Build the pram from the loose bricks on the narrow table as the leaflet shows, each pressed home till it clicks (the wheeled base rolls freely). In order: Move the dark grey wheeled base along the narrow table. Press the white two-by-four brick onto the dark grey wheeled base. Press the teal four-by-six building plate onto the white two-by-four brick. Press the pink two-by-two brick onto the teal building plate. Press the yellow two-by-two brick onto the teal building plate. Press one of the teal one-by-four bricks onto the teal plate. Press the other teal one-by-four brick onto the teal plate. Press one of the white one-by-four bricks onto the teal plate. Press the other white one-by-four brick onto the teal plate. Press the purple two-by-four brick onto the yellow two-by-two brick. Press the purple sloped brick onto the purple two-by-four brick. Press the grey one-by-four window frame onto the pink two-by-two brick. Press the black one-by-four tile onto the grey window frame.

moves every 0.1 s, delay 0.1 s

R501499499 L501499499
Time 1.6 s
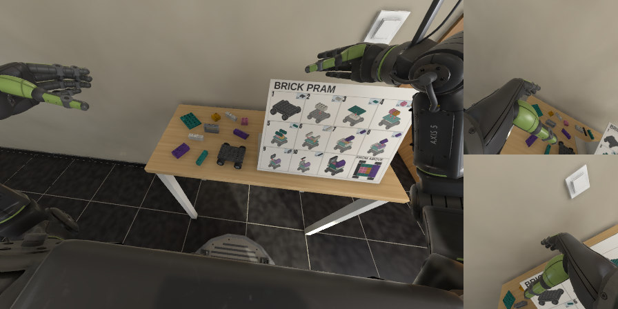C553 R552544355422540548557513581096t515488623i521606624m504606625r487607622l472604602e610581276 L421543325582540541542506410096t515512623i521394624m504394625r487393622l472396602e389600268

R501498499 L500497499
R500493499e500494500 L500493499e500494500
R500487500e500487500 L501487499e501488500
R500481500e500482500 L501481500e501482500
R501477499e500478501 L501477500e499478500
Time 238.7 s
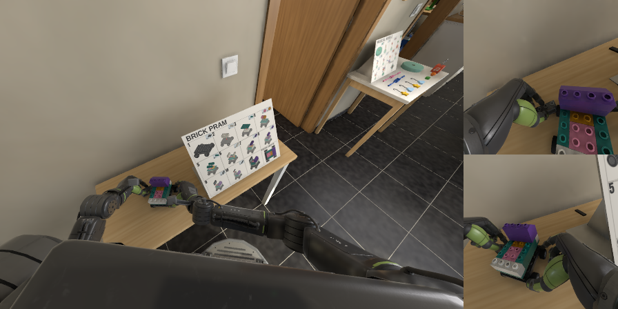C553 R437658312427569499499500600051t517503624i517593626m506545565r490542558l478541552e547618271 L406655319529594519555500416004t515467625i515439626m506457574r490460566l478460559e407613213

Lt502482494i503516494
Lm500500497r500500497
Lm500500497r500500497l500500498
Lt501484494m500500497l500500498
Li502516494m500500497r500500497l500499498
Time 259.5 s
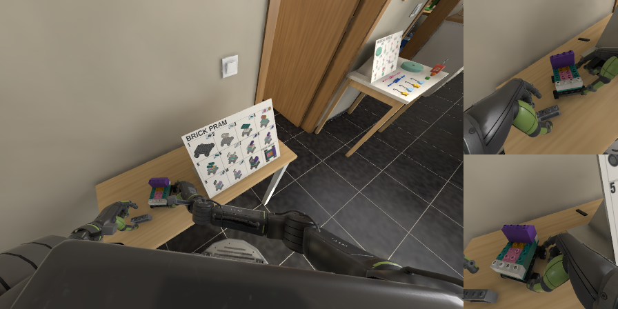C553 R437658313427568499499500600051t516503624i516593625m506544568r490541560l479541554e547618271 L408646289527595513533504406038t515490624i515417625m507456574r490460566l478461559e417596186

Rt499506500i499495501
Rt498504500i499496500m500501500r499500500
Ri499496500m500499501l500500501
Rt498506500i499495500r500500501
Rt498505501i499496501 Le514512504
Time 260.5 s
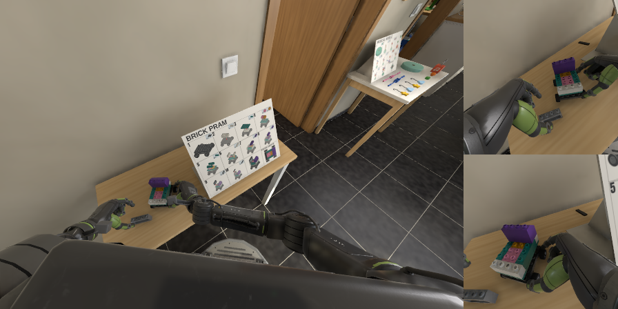C553 R437658313427568499499500600051t516502624i516593625m506544569r490541561l479540555e547618271 L408644289527595513533504406038t515490624i515417625m507456574r490460566l478461559e434610193

Rt498503500i499498500m500499500
Rm500500501r500500501l500500501 Le505504506
Rt498507500i499494500m500500501 L500499500
Rt498506501m500501499r500500499l500501499
Rt498505501i499496501
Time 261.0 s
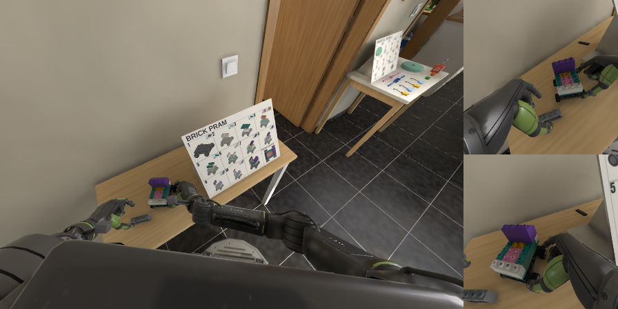C553 R437658313427568499499500600051t516502624i516593625m506544569r490541562l479540556e547618271 L408644289527595513533504406038t515490624i515417625m507456574r490460566l478461559e439613197

Ri499497501m500500499
Rt499504500m500500501l501500500
Rt498507500i499494500r500500501
Rt499508500i500492500m500499500r499500500
Rm500500499
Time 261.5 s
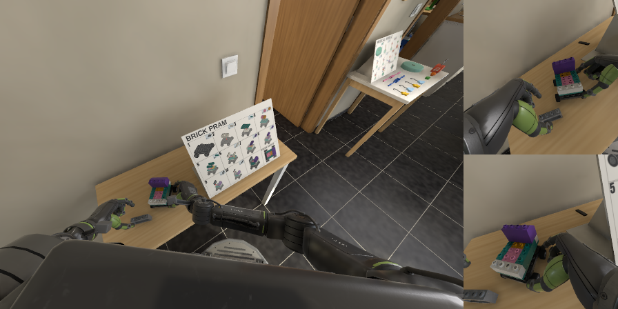C553 R437658313427568499499500600051t516503624i516593626m506544569r490541561l479540555e547618271 L408644289527595513533504406038t515490624i515417625m507456574r490460566l478461559e439613197

Ri499493501r500500499
Rm500501498r500501498l500500499
Rt499506501i499495501m500500498 L501500500499504502500e488495496
Rt498505500i499496500m500500499r500500499 L501500500498509503500
Rt498506500i499495500 L501501499498513505500
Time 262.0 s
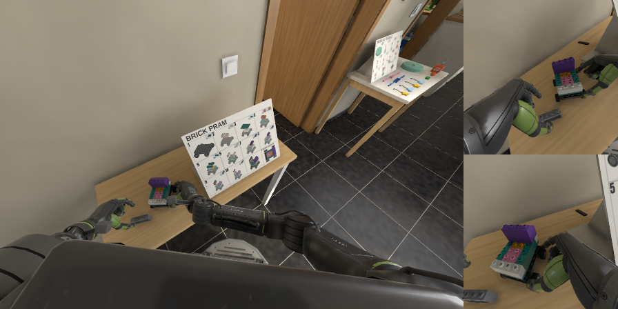C553 R437658313427568499499500600051t516503625i516593626m506544566r490542559l478540554e547618271 L407644289525596511529503404038t515490624i515417625m507456574r490460566l478461559e434612195

Rt498508500i499493500 L501501498498515506500
L501501498499516506500
Rt498507501i499494501m500500499r500501499l500501499 L501501498500516506500
Rt498505501i499496501 L501501497500516506500
Rt498504500i499497500m500500501r500500501l501500501 L501501497500516506500
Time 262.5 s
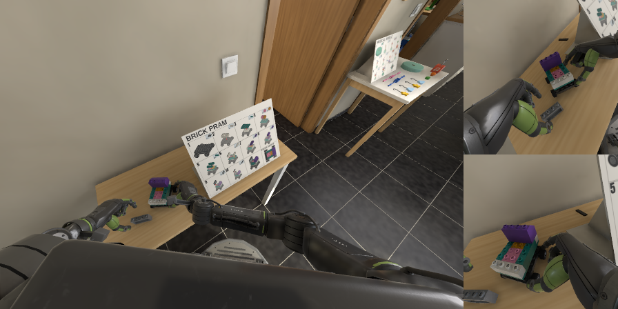C553 R437658313427568499499500600051t516503625i516593626m506544566r490542559l478541553e547618271 L407645288517599503500503400038t515490624i515417625m507456574r490460566l478461559e424608193

Rt499506500i500495500m500500502 L501501498500516506500
Rt499508500i500493500 L502501498501516506500
L502501498502517506500
Ri499493501m500500499r500500499 L502501498502517506500
Rt499507500i499495501l500500499 L503501498502516505500
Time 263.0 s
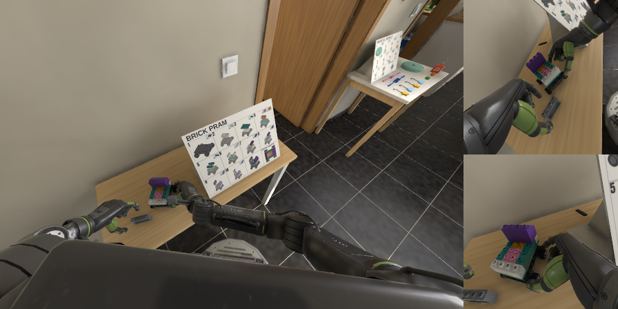C553 R437658313427568499499500600051t516503624i516592625m506544568r490542560l479541554e547618271 L407646286506600502469503405038t515490624i515417625m507456574r490460566l478461559e415603193

Rt498505500i499496500 L503501498502515505500
Rt498504500i499497500 L503500499502516506500e490496502
Rm500500501r500500501l500500501 L504500500502516506500t500504500i500496500
Rt498503500i499498500m500500502r500500502 L504501500503516505500t500510500i500489500
Rm500499503l500499502 L504501500503516505500
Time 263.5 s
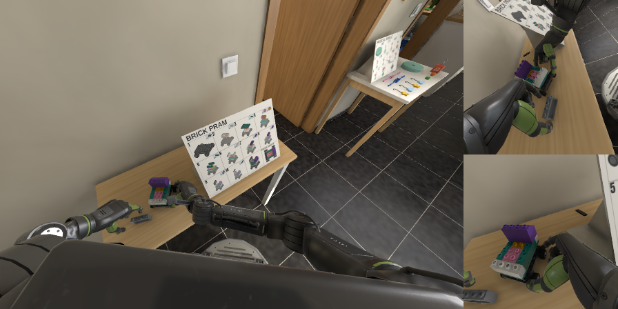C553 R437658313427568499499500600051t516503624i516593625m506544567r490542560l478540554e547618271 L408646286496600505442502419042t515492624i515415625m507456574r490460566l478461559e410600193

Rt498502500i499498500r500499502l501499502 L504501501503516505500
Rm500500502r500499502l501499502 L503501501504516505500
Ri499499500m500500502r500499502 L503501502504516505500
Rm500500502r500500502l500500502 L502501503504516504500
Rt499502500m500500502 L501501503504517504500
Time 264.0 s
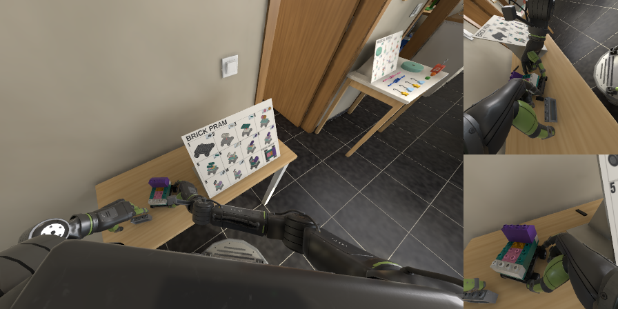C553 R437658313427568499499500600052t516502624i516594625m506543571r490540563l479539557e547618271 L409647287490598515420501440054t515500624i515406625m507456574r490460566l478461559e404597195

L501501503505516504500
Rr500500501 L501502503505516503500
L501501503505516503500
Rm500500501 L500500503505514502500
L500501502504510501500
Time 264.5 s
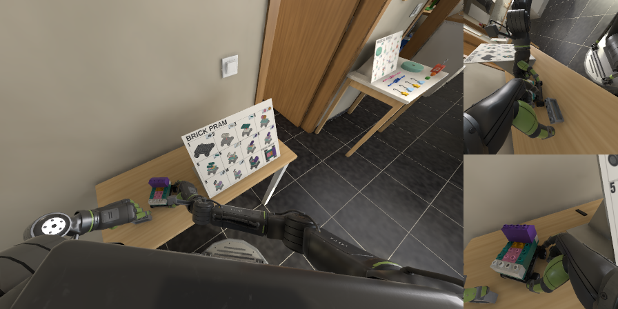C553 R437658313427568499499500600052t516502624i516594625m506544572r490541565l479539558e547618271 L409648289490596527405500468054t515500624i515406625m507456574r490460566l478461559e399595198

L500500501502506501500
hold
L501499500
hold
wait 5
L501511501499499500500e506507501
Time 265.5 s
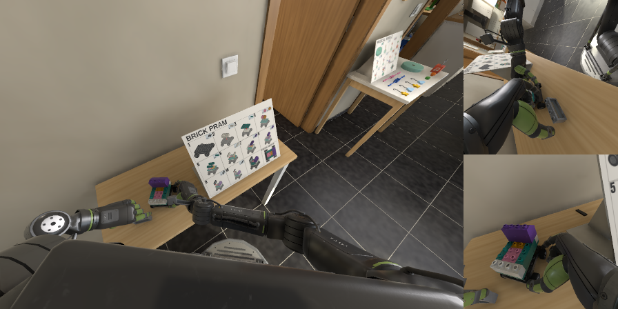C553 R437658313427568499499500600052t516502624i516594625m506543573r490541565l479539558e547618271 L409648289492595530403500475054t515500624i515406625m507456574r490460566l478461559e398595199

L501522501499498500500e509511503
L502524501e507509503
L501519501
L501512501
L501507500
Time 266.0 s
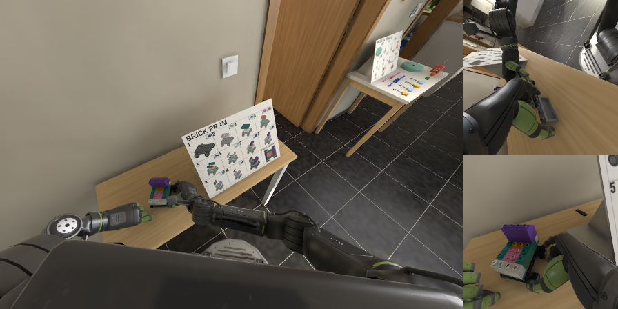C553 R437658313427568499499500600052t516502624i516594625m506543573r490541565l479539558e547618270 L409659289491595529404500473054t515500624i515406625m507456574r490460566l478461559e401600200

hold
L501500500
Lt500494500i500505500
hold
Lt500494500i500505500
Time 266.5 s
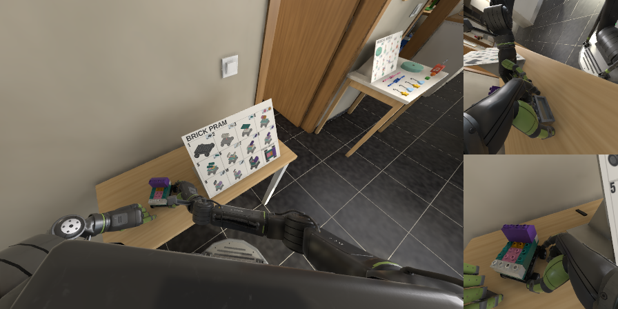C553 R437658313427568499499500600052t516502624i516594625m506543573r490541565l479539558e547618270 L409660289491595529404499473050t515497624i515409625m507456574r490460566l478461559e401600200

Lt500494500i500505500
Lt500495500i500505500
Lt500495500i500505500
Lt500499500i500501500
Lt500493500i500507500m500500499r500500499l501500499
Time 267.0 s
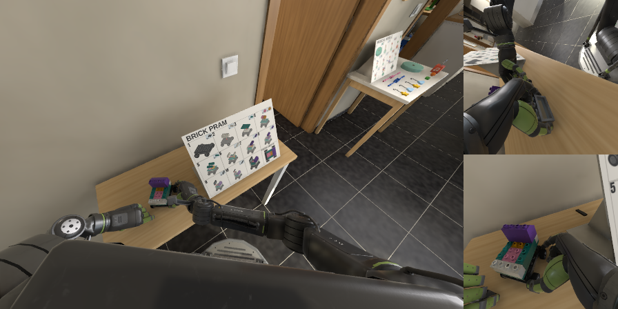C553 R437658313427568499499500600052t516502624i516594625m506543573r490541565l479539558e547618270 L409660289491595529404499473041t515491624i515415625m507456574r490460566l478461559e401600200

Lt501486499i501514499m500500497r500500497l501500497
Lt501482499i501518499
Lm500500497r500500497l501500497
Lt501481498i501518498m500500497r500500497l501499497
Lm500500497
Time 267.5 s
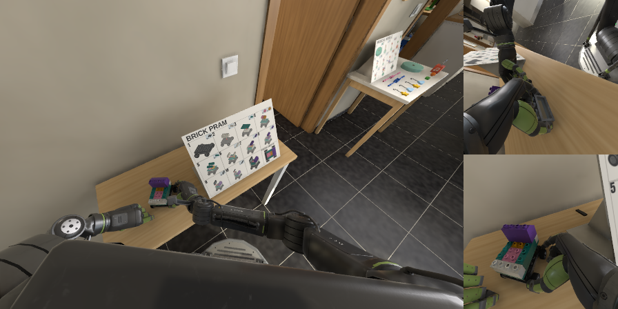C553 R437658313427568499499500600052t516502624i516594625m506543573r490541565l479539558e547618270 L409660289491595529404499473038t515489624i515416625m507456570r490460562l479461555e401600200

Lm500500497r500500497l500500498
Lm500500497r500499497l500500498
L501498500
L501493500m500500497r500499498l500499498
L501485501
L503475502500501500500
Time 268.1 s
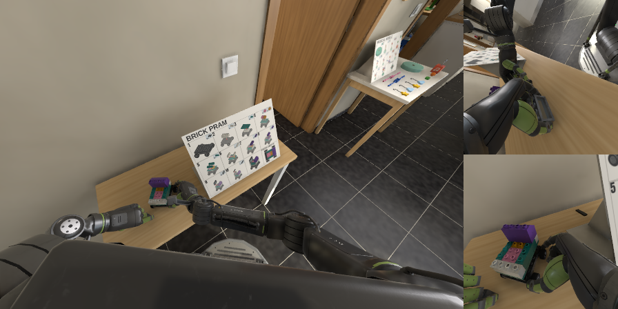C553 R437658313427568499499500600052t516502624i516594625m506543573r490541565l479539558e547618270 L409658289491595529404500473038t515489624i515416625m507456565r490459558l479460552e401599200

L506467504500502500500m500499498r500499499l500499499
L512460509500505500500
L518458515500508500500
L525463520500512500500t500482498r499499499l500499500
L530473523499514500500
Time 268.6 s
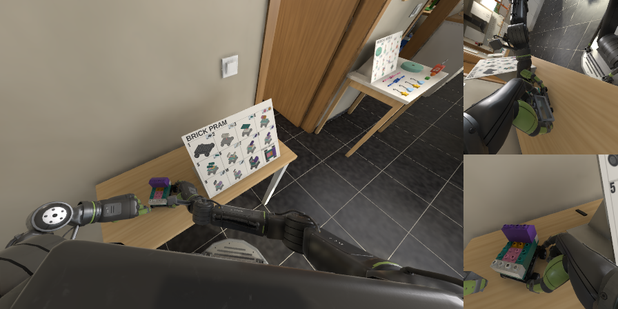C553 R437658313427568499499500600052t516502624i516594625m506543573r490541565l479539558e547618271 L416639294494595530402500482039t515489624i515416625m507455563r490458557l478459551e391595207

L525492520499512500500
L517507514500508500500
L509508507500504500500
L504502502
hold
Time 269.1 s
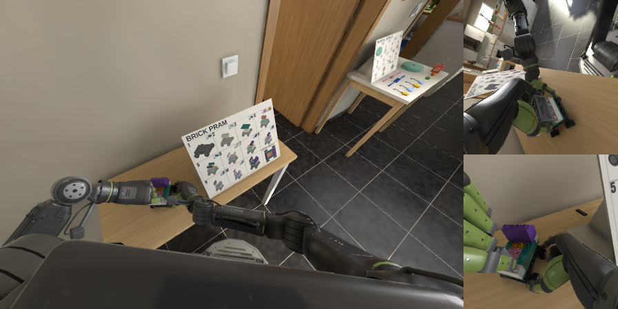C553 R437658312427568499499500600052t516502624i516594625m506543573r490541565l479539558e547618270 L425637302499595530400499498039t515489624i515416625m507455563r490457556l478458551e385596219

hold
hold
L502502501501498500500
L504505503501496499500
L504507502
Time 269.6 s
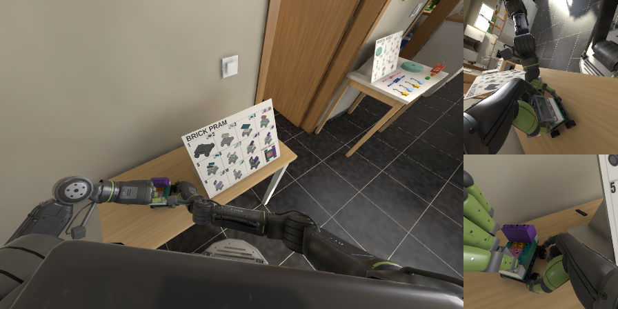C553 R437658312427568499499500600052t516502624i516594625m506543573r490541565l479539558e547618270 L426638302498595531400499496039t515489624i515416625m507455563r490457556l478458551e387597218

L502508501
hold
hold
hold
L498501500t502478497i503522498
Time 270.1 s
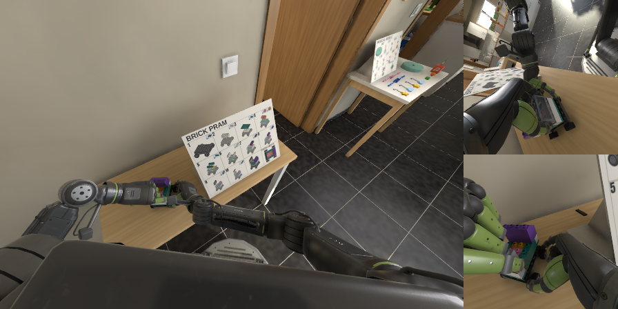C553 R437658313427568499499500600052t516502624i516594625m506543573r490541565l479539558e547618270 L426640303498595531400500495039t514489624i514416625m507455563r490457556l478458551e387598218

L496500499t503468494i504531494
L496500499t503467493i503532493
L496500500i503534493
hold
L499500501
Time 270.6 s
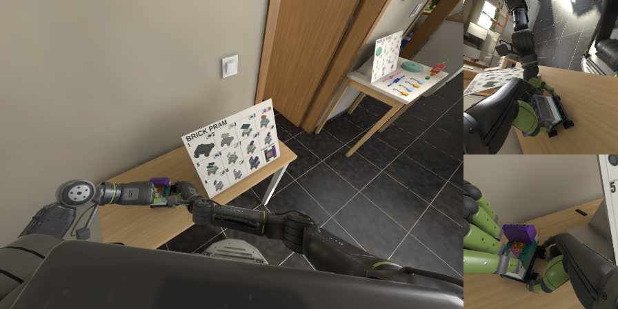C553 R437658312427568499499500600052t517502624i516594625m506543573r490541565l479539558e547618270 L425640303499595531400501495037t514488624i515416625m507455563r490457556l478458551e387597218

L501500501
L503500501
L506499500
L507499500t505467493
L506500499
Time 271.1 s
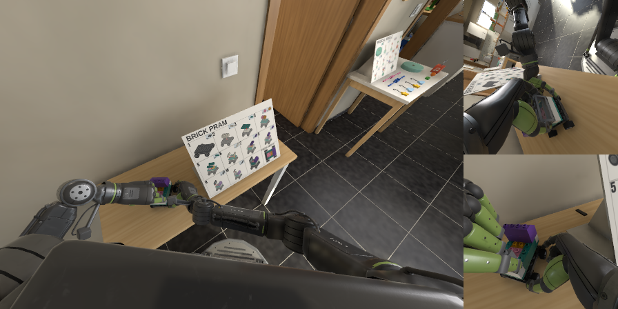C553 R437658313427568499499500600052t517502624i516594625m506543573r490541565l479539558e547618270 L426640303498595531400500495038t513489624i516417626m507455563r490457556l478458551e387597218

L503500498
L500500498500500500500i502531493
L498500499
L496500499
L496500499
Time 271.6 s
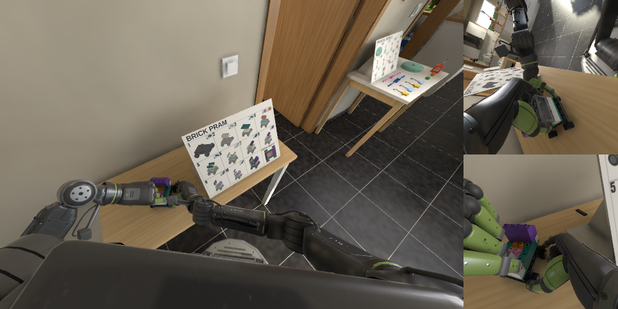C553 R437658312427568499499500600053t517501624i516594625m506543573r490541565l479539558e547618270 L425640302498595531400500495038t514489624i515417626m507455563r490457556l478458551e387597217

hold
L499499500
R502501500 L501499501
L503500501
L503502500
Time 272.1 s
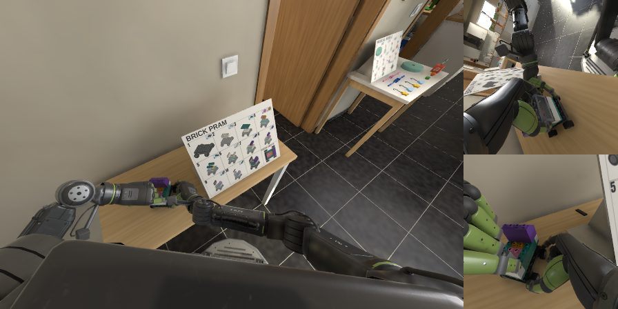C553 R437658312427568499499500600053t517501624i516594625m506543573r490541565l479539558e547618270 L425640302498595531400500495038t514488624i515416625m507455563r490457556l478458551e387597218

L502504500t506467493i503533493
L502506500
L501509500
L501510501
L501509500
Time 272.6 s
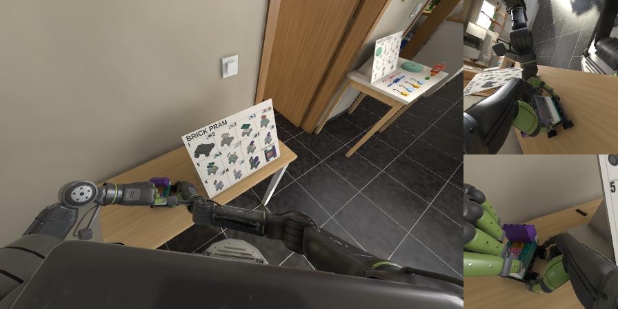C553 R437658313427568499499500600052t517502624i516595625m506543573r490541565l479539558e547618270 L425641303498595532400500495038t514489624i515417625m507455563r490457556l478458551e387597218

L501510500t503466493
hold
hold
hold
hold
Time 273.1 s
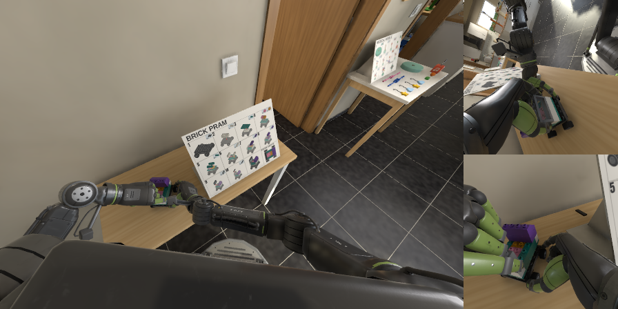C553 R437658313427568499499500600052t517503624i516595625m506543573r490541565l479539558e547618271 L425642303499595532400500495038t513490624i515418625m507455562r489457556l478458551e387598218

hold
L501501500
L501494500t503474496i502524496
L501493501t501491500i501509500
Lt500501500i500499500
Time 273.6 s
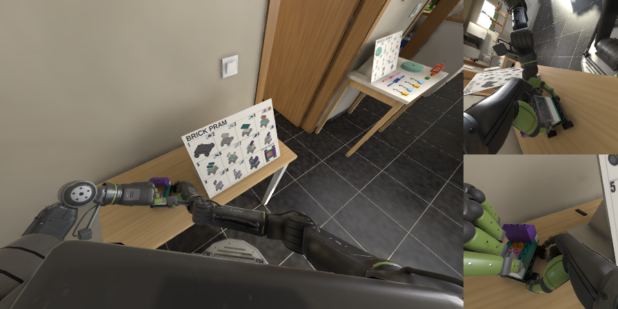C553 R437658312427568499499500600053t517501624i516595625m506543573r490541565l479539558e547618270 L425641302498595531400500495039t513489624i515417625m507455562r490457556l478458551e387597218

Lt500503500i500497500
Lt500505500i500496500
Lt501509500i500492500m500501505r500500503l501502503
Lt501506500i500495500m500501506r500501504l500501503
Lt501502500m500500507r501503505l500501504
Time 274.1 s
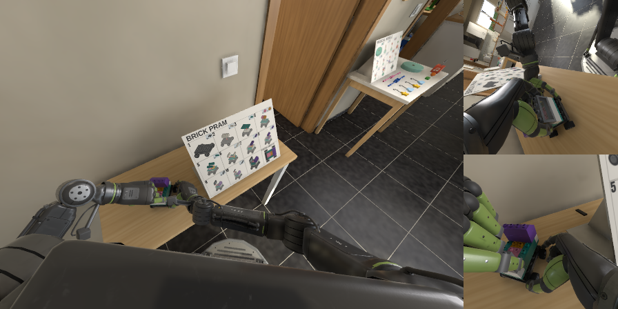C553 R437658312427568499499500600053t517501624i516595625m506543573r490541565l479539558e547618270 L425640303498595531400500495050t514497624i515409625m507456565r490458558l478459552e387597218

L501498500t501499500m500500506r500502505l500501502
L501490500m500500505r500501505l501502504
L501482500
L501479499m500500502r500500502l501501503
L501479499r500500501
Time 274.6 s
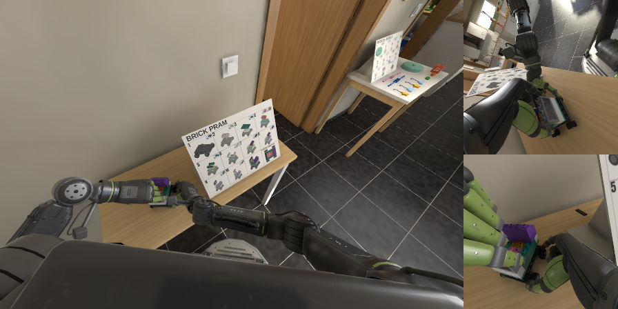C553 R437658312427568499499500600053t517501624i516595625m506543573r490541565l479539558e547618270 L425635303498595531400500495050t515498624i515409625m507456573r490460565l479461558e385595218

L501481500r500500501l500500502
L501485500
L501492500
hold
hold
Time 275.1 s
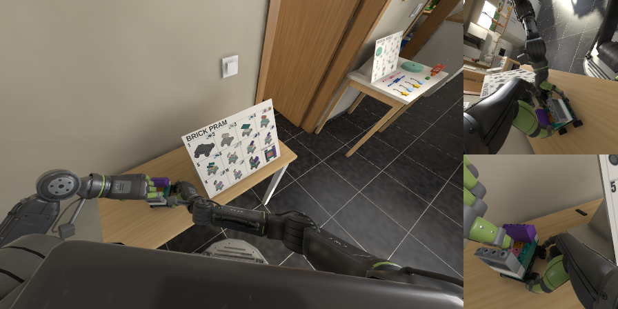C553 R437658312427568499499500600053t517501624i516595625m506543573r490541565l479539558e547618270 L425627303498595531400500495050t515498624i515409625m507456574r490460566l478461560e384594220

hold
hold
Lt500503500i500496500
Lt500508500i500491500
Lt500512499i500488499
Lt500511498i500490498
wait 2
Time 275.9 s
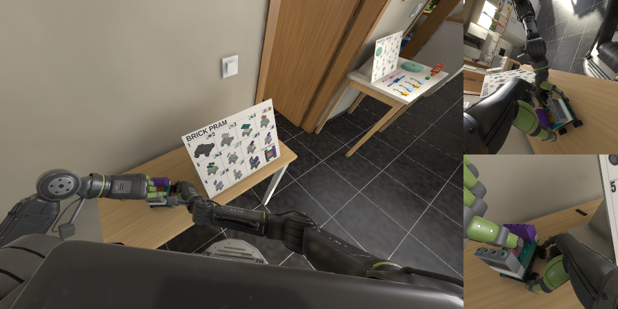C553 R437658312427568499499500600053t517501624i516595625m506543573r490541565l479539558e547618270 L425627303498595531400500495070t515510623i515395624m507456574r490460566l478461560e384594220

hold
hold
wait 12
L502500515499496499500
L503501531499492498500t500489502i500506502
L503502543499490497500t500483500i500512502
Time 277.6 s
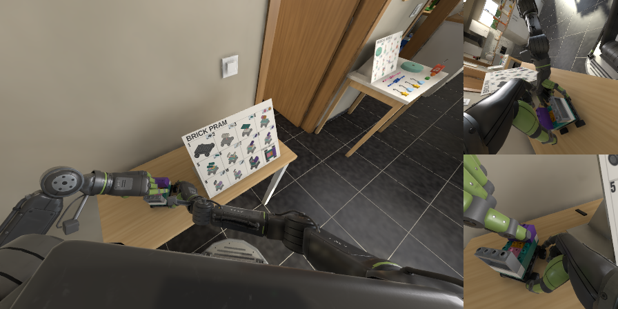C553 R437658312427568499499500600053t517501624i516595625m506543573r490541565l479539558e547618270 L426628309498595530401501489069t515510623i515395624m507456574r490460566l478461560e382594226

L503502548500489496500t500483496i500512502
L503502551500488497500t500487490i500511497e501509540
L505504551501489497500t501488484i500509491e505511540
L510507549502491497500t502490487i501512484e509512539
L515511546502493498500t501487492i501511485e515515538
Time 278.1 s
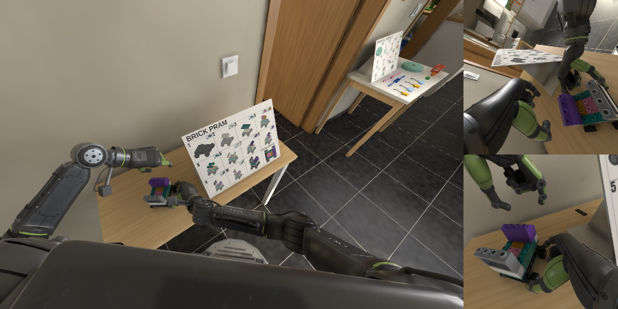C554 R437658312427568499499500600053t517501624i516595625m506543573r490541565l479539558e547618270 L428631336498596529405507470033t516485609i515417617m507456574r490460566l478461560e383599248

L521516542502496500500t501490497i501510491e521517537
L524521539501498501500t500496499i501510497e525518536
L521525538500500501500i501505500
L517528538498501500500i501504500
L515526540495499498500t500500501i500502500
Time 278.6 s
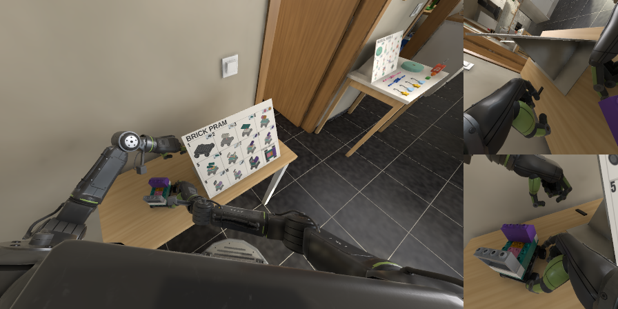C554 R437658312427568499499500600053t517501624i516595625m506543573r490541565l479539558e547618270 L438643358497596527406506466020t516477606i517430608m507456574r490460566l478461560e396606268

L517522542493495498500t501497501
L525515539494492499500t500498500i500503499l500500499
L534510536495490501500t500498500i500501500
L539507534496490502500l501500500
L540505532497490502500i500499500
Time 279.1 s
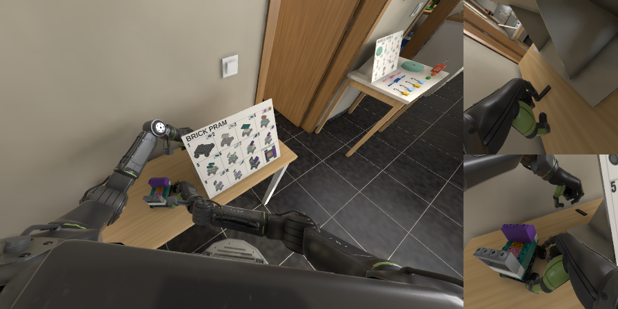C554 R437658312427568499499500600053t517501624i516595625m506543573r490541565l479539558e547618269 L452653378494599515412502453016t517475607i517432608m507456574r490460566l478461559e415606289

L533504527498491501500i500499500
L523503521499493500500
L512501511
L505499502
hold
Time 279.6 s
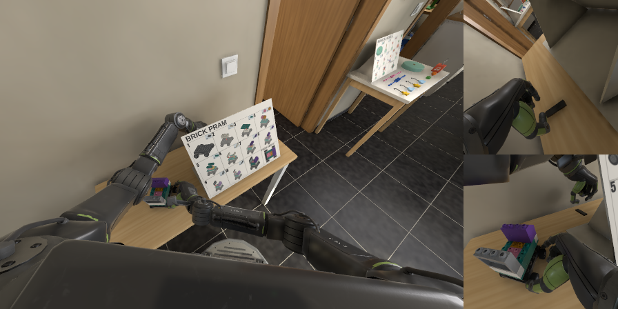C554 R437658312427568499499500600053t517501624i516595625m506543573r490541565l479539558e547618269 L462655387492599511417500444016t517475607i517432608m507456574r490460566l479461560e426603298

L501499498500500500500
hold
L502500499
L502510496
L501521492
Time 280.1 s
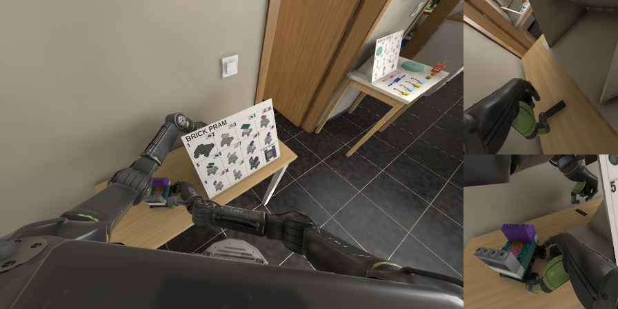C554 R437658312427568499499500600053t517501624i516595625m506543573r490541565l479539558e547618269 L462657387492599511417500444016t517475607i517432608m507456574r490460566l479461560e427604298

L501523493
L501518497
L501512500
L501507500
L501503499
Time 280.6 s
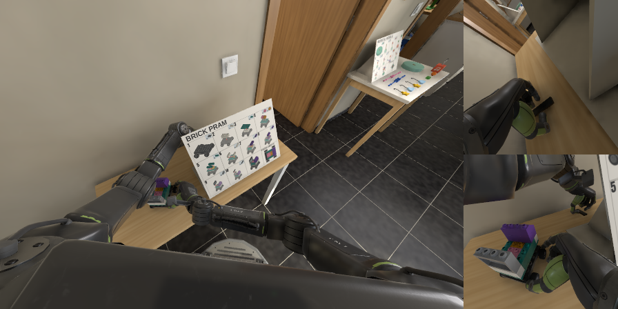C554 R437658312427568499499500600053t517501624i516595625m506543573r490541565l479539558e547618269 L462666385492599511417500444016t517475607i517432608m507456574r490460566l479461560e429606297

hold
hold
Lt501495499i501505500
hold
Li501505500
Lt500498500i500505500
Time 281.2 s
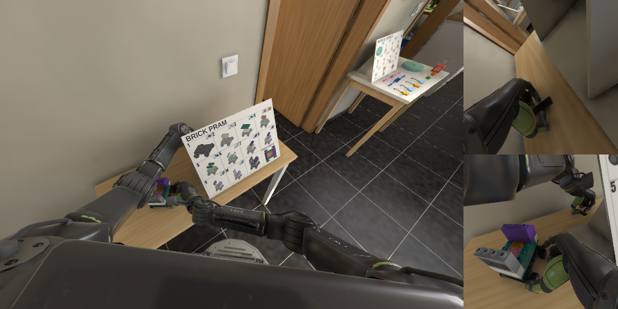C554 R437658312427568499499500600053t517501624i516595625m506543573r490541565l479539558e547618269 L462667385492599511417500444010t517471606i518436608m507456574r490460566l479461560e429606297

Li500505500
Lt500498500i500505500
Lt500497500i500505500
Li500501500
Lt500499499i500502498
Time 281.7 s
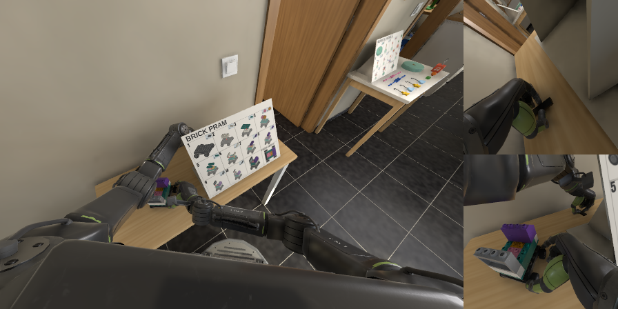C554 R437658312427568499499500600053t517501624i516595625m506543573r490541565l479539558e547618269 L462666385492599511417500444004t517468607i518441609m507456574r490460566l479461560e429606297

L500499499t501497498i501504497m500500497r500500497l500500498
Lt501496498i501505497
Lt501495498i501506497m500500497r500500497l501500497
Lm500500497r500500497l501499497
Lm500500497r500500497
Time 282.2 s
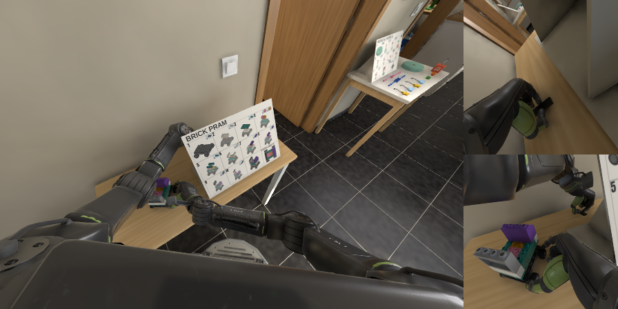C554 R437658312427568499499500600053t517501624i516595625m506543573r490541565l479539558e547618269 L462666385492599511417500444004t518467606i518441608m507456570r490460562l479461556e429606297

Lm500500497r500500497l500500498
Lm500500497r500500497l500500498
hold
Lm500500497r500499497l500499498
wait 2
L501499498m500499498r500499499l500499499
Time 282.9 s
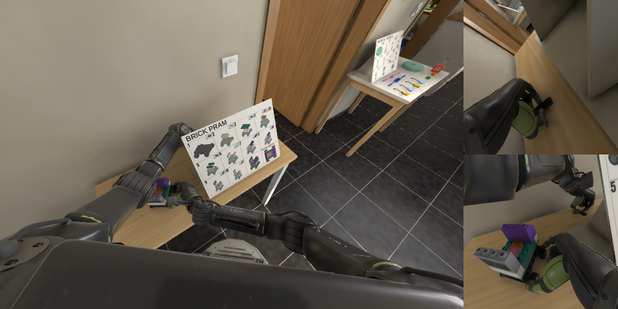C554 R437658312427568499499500600053t517501624i516595625m506543573r490541565l479539558e547618269 L462666385492599511417500444004t518467606i518441608m507456565r490459557l479460552e429606297

hold
hold
Lr499499499l500499499
hold
L500497499
L500493499
